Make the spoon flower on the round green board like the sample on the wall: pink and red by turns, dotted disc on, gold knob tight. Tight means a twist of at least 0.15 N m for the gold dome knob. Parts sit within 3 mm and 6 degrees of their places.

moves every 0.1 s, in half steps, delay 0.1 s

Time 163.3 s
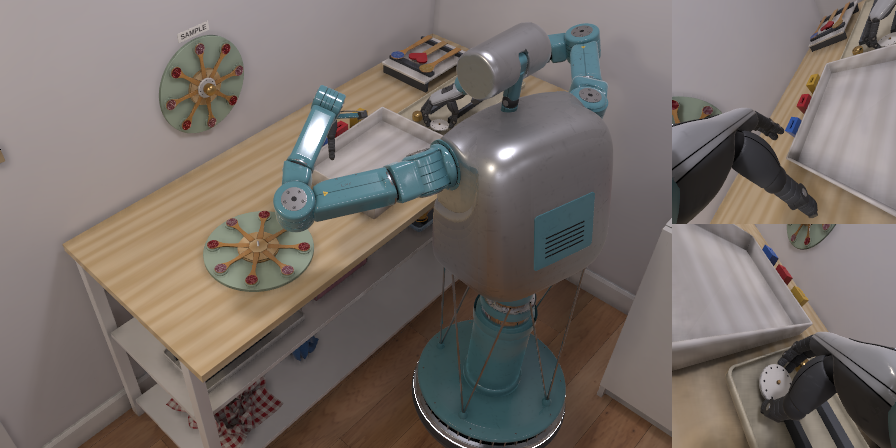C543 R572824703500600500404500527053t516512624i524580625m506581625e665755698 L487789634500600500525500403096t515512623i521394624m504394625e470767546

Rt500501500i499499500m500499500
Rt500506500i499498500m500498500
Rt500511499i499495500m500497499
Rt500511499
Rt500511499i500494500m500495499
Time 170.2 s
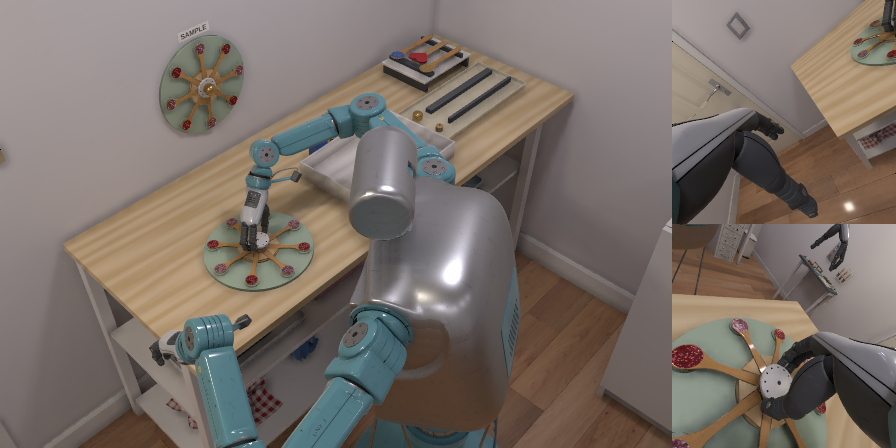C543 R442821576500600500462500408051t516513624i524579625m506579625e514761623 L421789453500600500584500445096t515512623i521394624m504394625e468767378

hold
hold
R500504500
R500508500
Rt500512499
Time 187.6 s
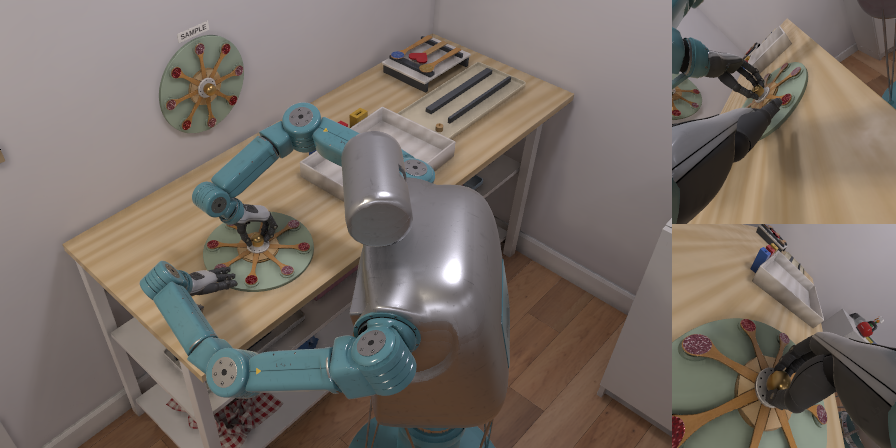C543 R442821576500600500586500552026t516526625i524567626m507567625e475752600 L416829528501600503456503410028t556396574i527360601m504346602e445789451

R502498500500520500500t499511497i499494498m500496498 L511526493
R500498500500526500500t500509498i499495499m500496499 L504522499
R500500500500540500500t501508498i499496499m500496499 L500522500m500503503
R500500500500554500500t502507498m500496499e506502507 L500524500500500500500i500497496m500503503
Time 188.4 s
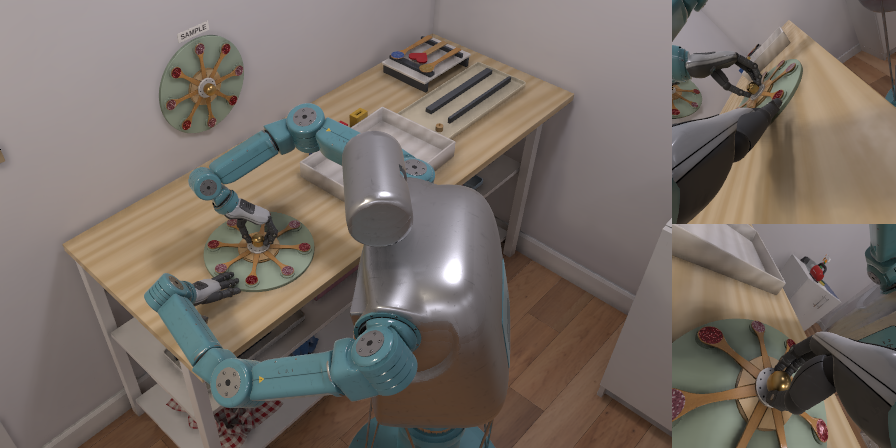C543 R442821576500600500597500474028t515525624i524567626m506568626e480756607 L418835527502600507457507410031t556396574i527357597m504344598e447794449

R498500500500614502500e560502557 Li500499497
R498500500499614502500 Li500499497
R498500500498614500500i499496499e581492558 Li500499497
R498500500500614500500 Li500500496
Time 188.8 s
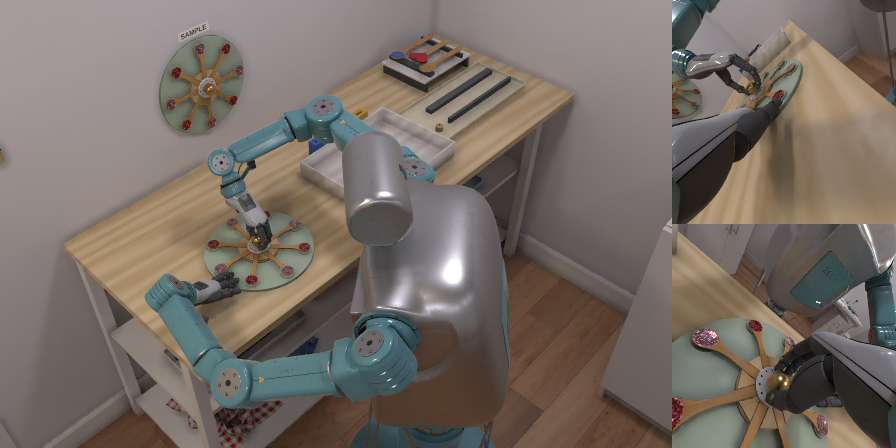C543 R442821576500600500545500410028t516525625i524568626m507568625e494756619 L418835527502600507457507410031t556396574i526356597m504344598e447794449

R498500500500614502500 Li501499496
R499500502500612502500 Lm501505506
R499500502499598502500e570490526
R498500500500586502500 Li500499500m501506508
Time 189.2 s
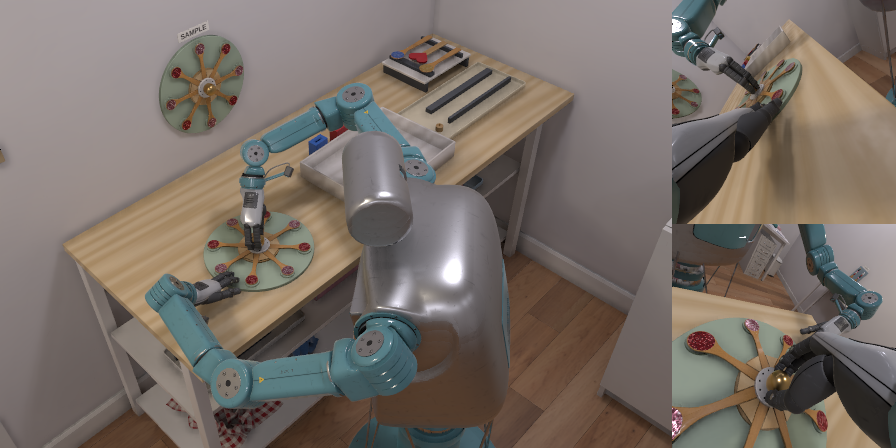C543 R442821576501600501473501404028t516525625i524568626m507568625e509755626 L418835527502600506457507410031t556396574i527356593m504343597e447794449

R498500500500580500500 Li500499501m501507508
R500500500500574500500 Li500500502
R500502500500572500500e524516506 Li499502504m501508510
R498502500500572500500
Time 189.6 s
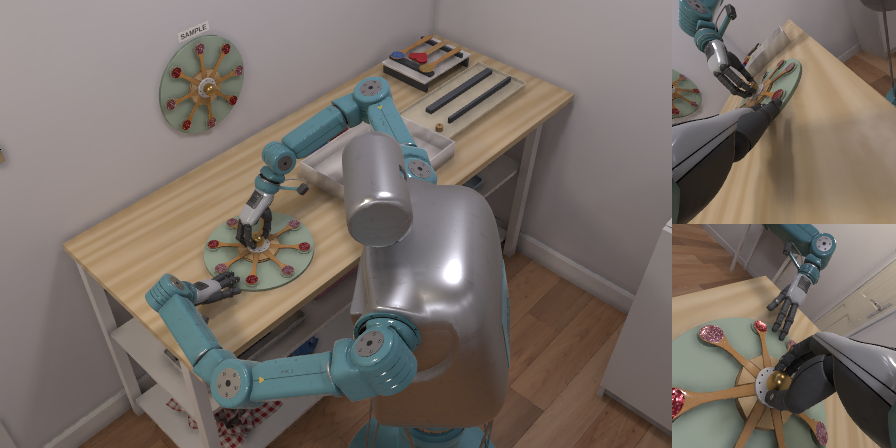C543 R442821576500600501424501435028t516525625i524568625m507568625e518753629 L418835527502600506457507410032t556396574i527354594m504344598e447794449

R499500502500578500500 Lm501508510
R498500500500582502500 Li500500499m501511512
R498500500500588502500 Li500500499m501512513
R498500500499600502500
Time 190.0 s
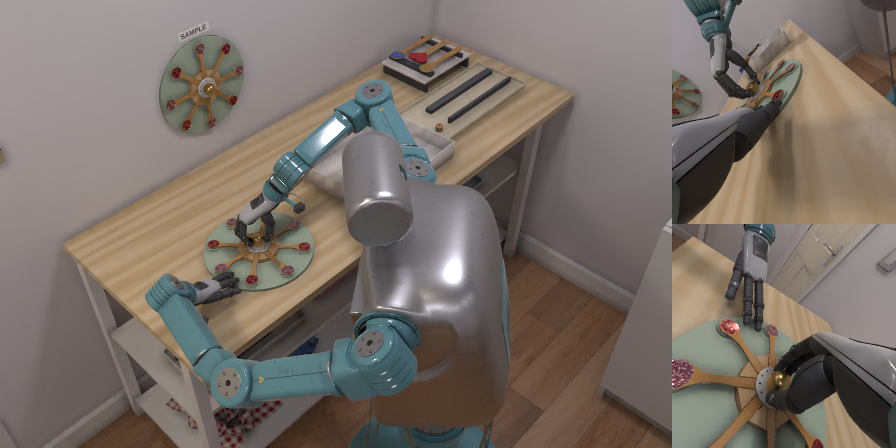C543 R442821576501600501401501486028t516525625i524568625m507568625e518756629 L418835527502600507457507410031t556396574i527355596m504344599e447794449

R496500501499610502500 Li500501501
R498500500500616500500
R499500502500616500500e393498442
R498500500502616500500 Lm501511512
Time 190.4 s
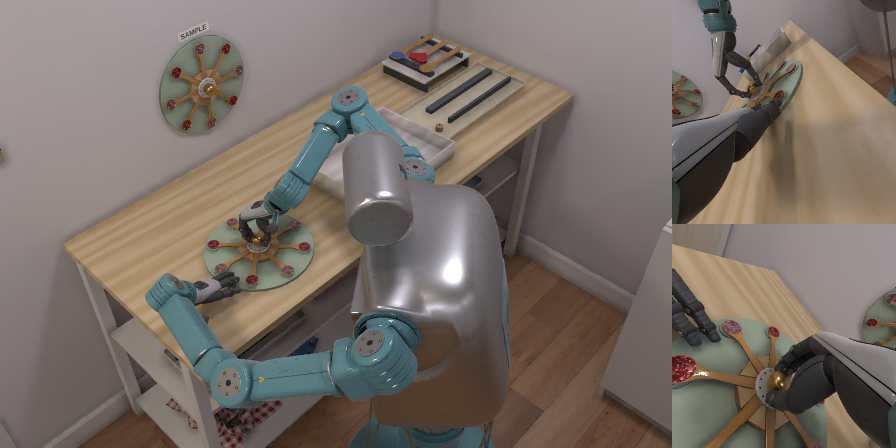C543 R442821576500600499426501567028t515525625i524567625m507568625e495757619 L418835527502600507457507410030t556396574i527356596m504345600e447794449

R500500500502614500500e413480433
R500500500500614498500e427448430 Lm501513513
R500498500500610498500e442440432
R500498500502592500500e460460448
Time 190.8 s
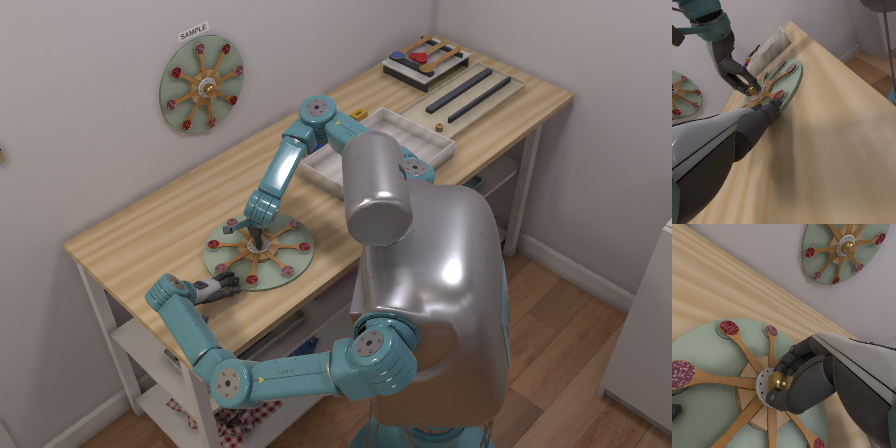C543 R442821576500600500500500600028t515525625i524567625m507568625e479749605 L418835527502600507457508410030t556396574i527357596m504346601e447794449

R500498500500564500500e477472465 L499514496m501511511
R498498500500532500500 Lm501512511
R498498500500510500500 Lm501512512
Lm501513512
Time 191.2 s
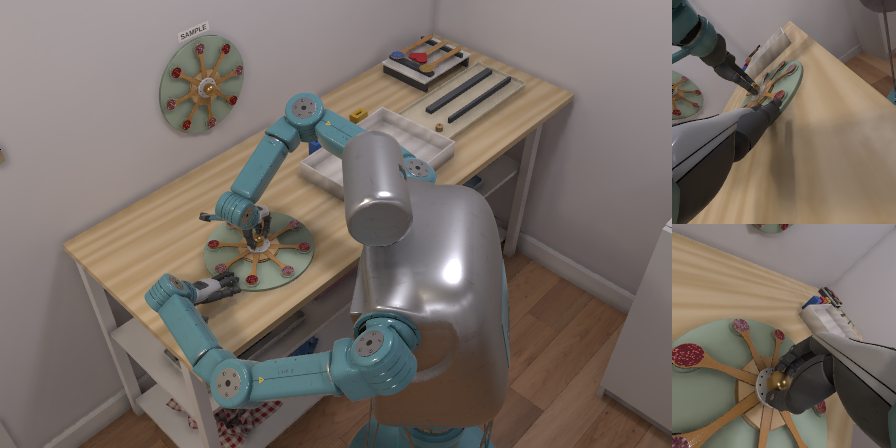C543 R442821576500600500539500592028t515525625i524568625m507568625e476746601 L418835527502600507457508410030t556396574i527357596m505346601e447794449

hold
Rt501504499i500498499m500498499
R500498500500498500500t500501500i500499500m500499500 Lm501513513
R500498500500490500500t500499500i500501500m500501500 Lm501514513
R498498500500476500500t500499500i500502500m500502500
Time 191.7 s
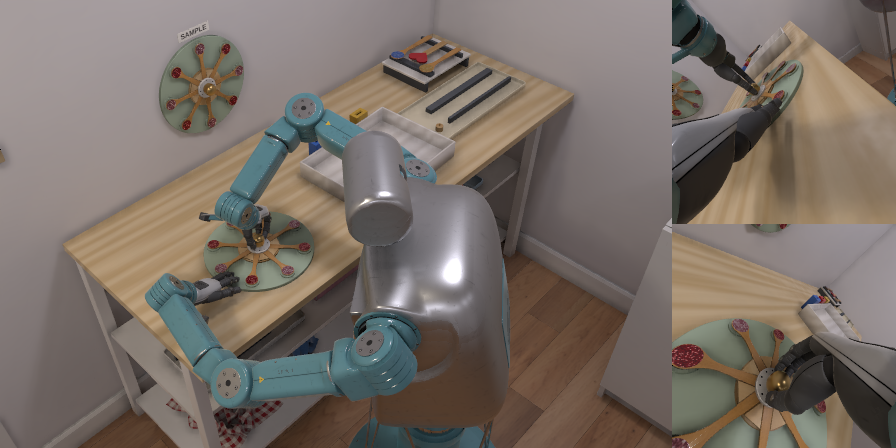C543 R442821576500600500536500593030t515524625i524568626m507569626e476746601 L418835527502600507457508410030t556396574i527357596m505346601e447794449

R498498500500454500500t500498500i500502500m500503500
R498500500500422500500t500497500i500503500m500503500e524480523 Lm500514514
R500500502500398500500t500495500i500506500m500505500 Lm500515514
R500500500500388498500
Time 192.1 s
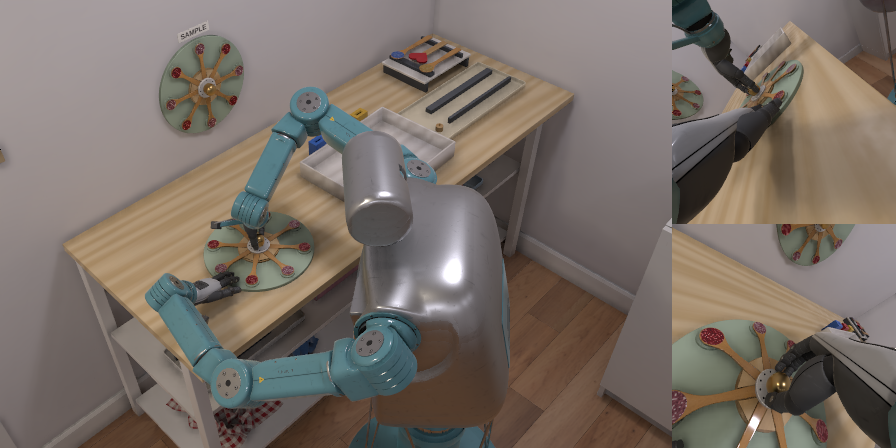C543 R442820576500600500484500599036t515521625i524572626m507572626e482742606 L418835527502600508457508410030t556396574i527357596m504346601e447794449

R500502500500386498500e573510568 Lm501514514
R500502500500384500500t500499500e594532579
R500502500500384500500e611546581
R500500502500386500500
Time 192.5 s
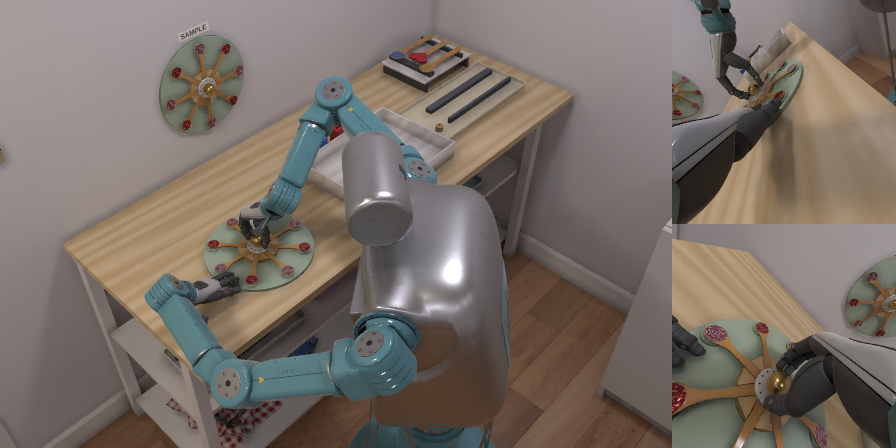C543 R442820576500600500415500553042t515518625i524575625m507575626e500747621 L418835528502600508457508410029t556396574i527357596m504346602e447794449

R499502502500390500500
R497500503498402500500
R499502502498412499500
R499502502498420499500
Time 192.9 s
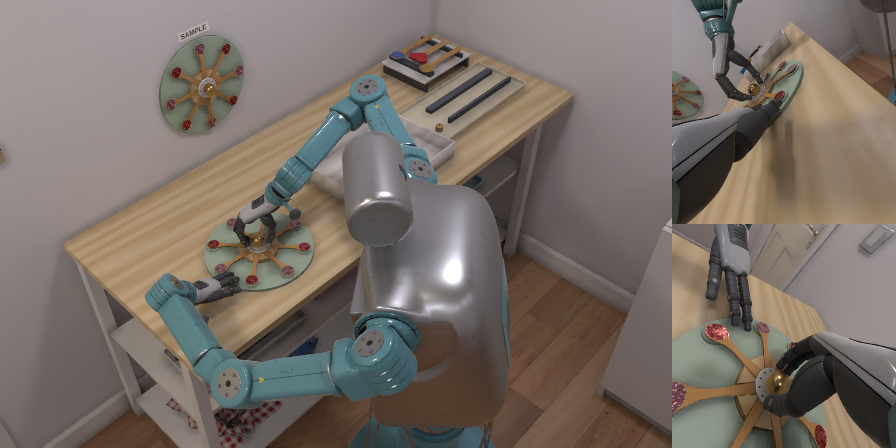C543 R442821576501600500402501482042t515518625i524575625m507575626e517752628 L418835527502600508457508410029t556396574i527357596m504346602e447794449

R499502502500426500500
R497500503500432500500e502506501
R497500503500432500500e489520499
R499502502500426500500e483528498 Lm501514513
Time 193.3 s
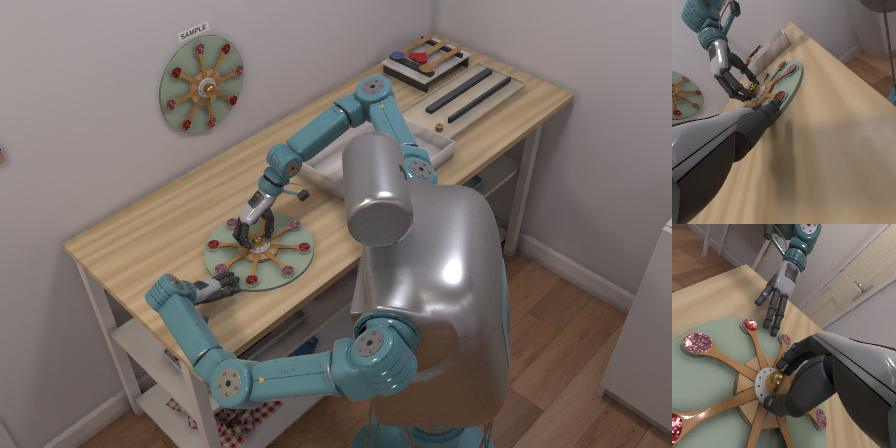C543 R442821576500600500424501435042t515518625i524575625m507575626e518753629 L418835527502600508457508410030t556396574i527357596m504346602e447794449

R500500498500422500500e472530495
R500500498500416500500
R500502498500402500500
R498502499500390498500
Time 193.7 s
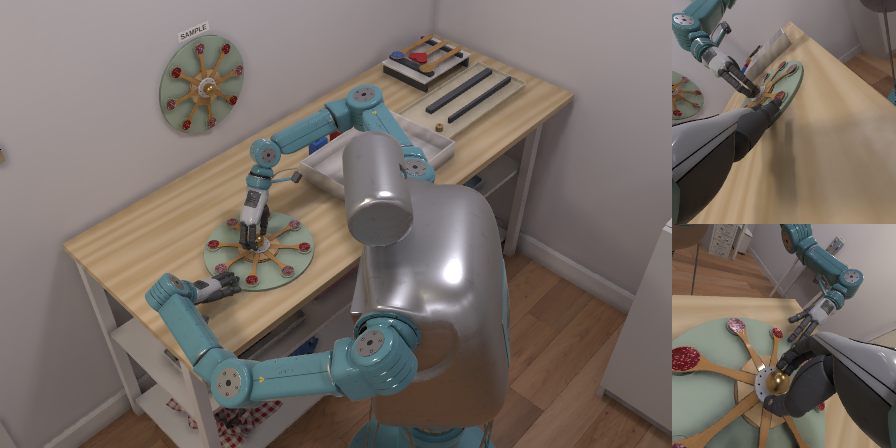C543 R442821577500600501467501406042t515518625i524575625m507575626e513758628 L418835528502600508457508410029t556396574i527357596m504347602e447794449

R500500498500386498500e409506457
R500500500500384500500
R498500500500384500500e411498442
R498502500500384500500e418490438 Lm500514512
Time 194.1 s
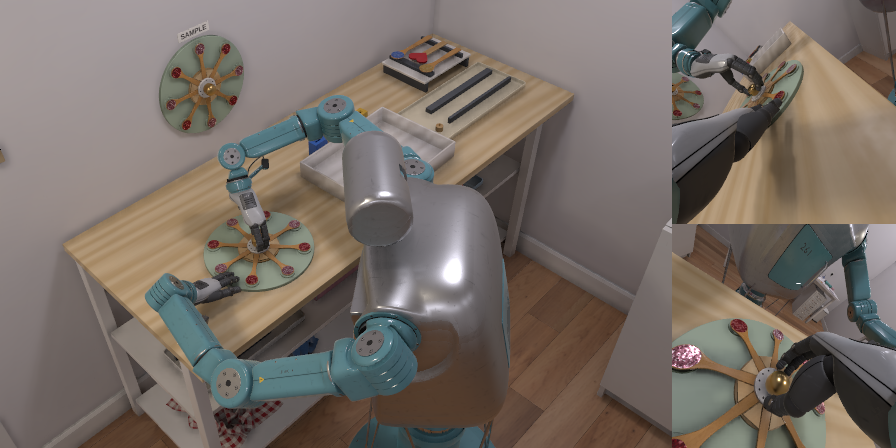C543 R442821576500600499557499418042t515518625i524575625m507575626e490760616 L418835528502600508457508410029t556396574i527357596m504347602e447794449

R498500500502384500500
R499500502504384501500e443488444
R499502502502384501500 Lm500515513
R499500502502390500500e470484464 Lm501513513
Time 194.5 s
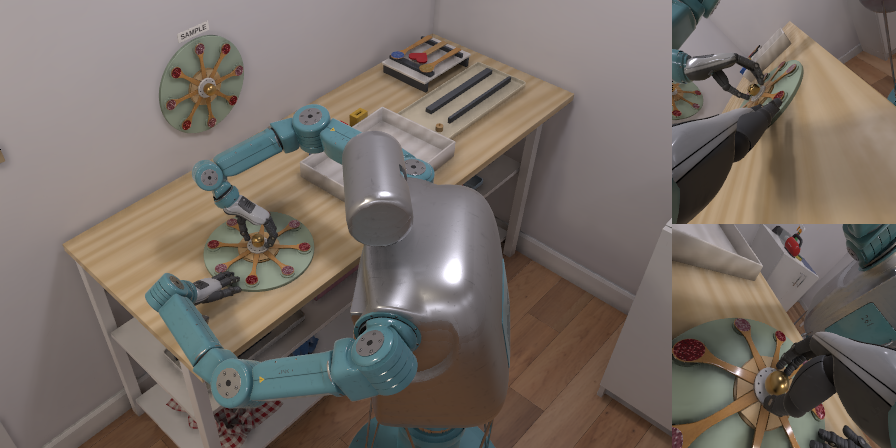C543 R442821576500600499598500479042t515518625i524575625m507575626e480758607 L418835528502600508457508410029t556396574i527357596m504347601e447794449

R498500500502408500500e478470470
R498500500502432500500
R498500500500464500500 Lm501514514
hold
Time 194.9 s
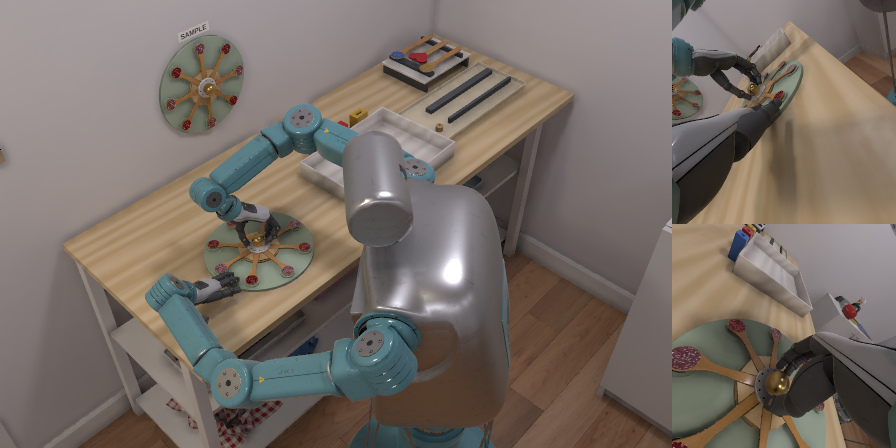C543 R442820576501600500592500540042t515518625i524575625m507575626e475754601 L418835527502600507457508410030t556396574i527357596m504346601e447794449

hold
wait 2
Lm501515513
R499502502
hold
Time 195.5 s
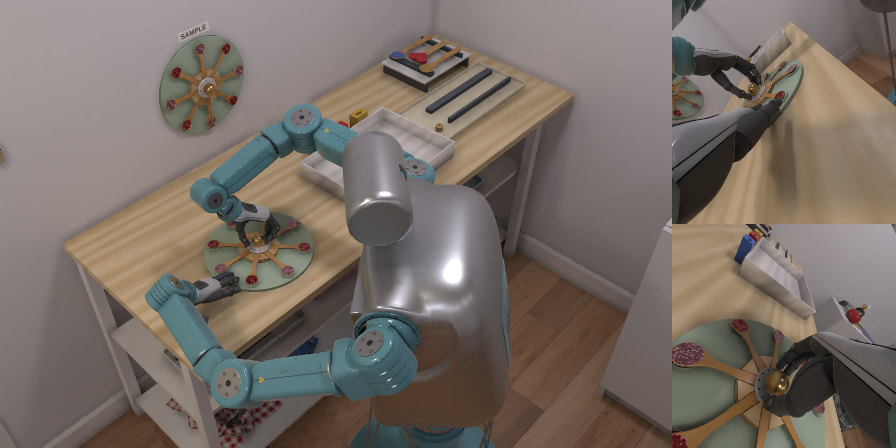C543 R442820576500600500592500540042t515518625i524575625m507575626e475754601 L418835528502600508457508410029t556396574i527357596m504347602e447794449

hold
R498502500t500502500i500499500m500499500 Lm500515514
R500502500500502500500t500506500i500495500m500494500e497494497
R500504500502510500500t500506500
R500502500502526501500t500506500i500495500m500494500
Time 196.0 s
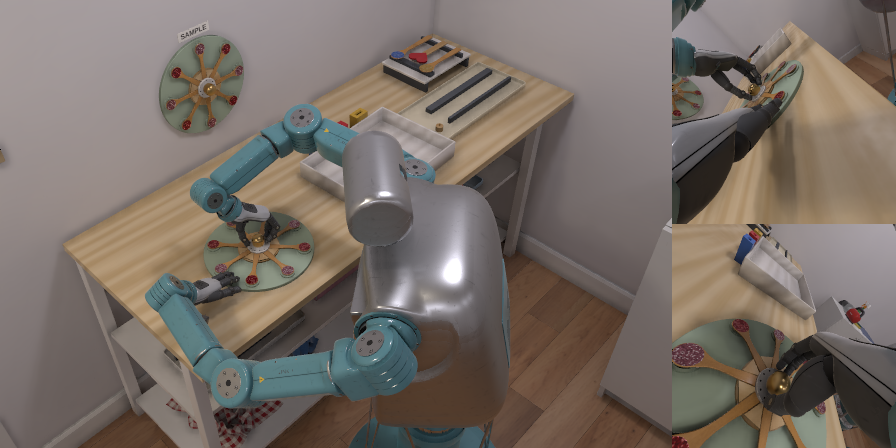C543 R442821576500600500592500538036t515521625i524573625m507572626e475753601 L418835528502600508457508410029t556396574i527357596m504347602e447794449

R500502500500546500500t500505500i500495500m500494500
R498502500498576500500t500500499i500495500m500494500 Lm501514514
R498502500498600500500t501500500i500495500m500499500e524508529
R499502502500610500500t501504499i499499499m500497498
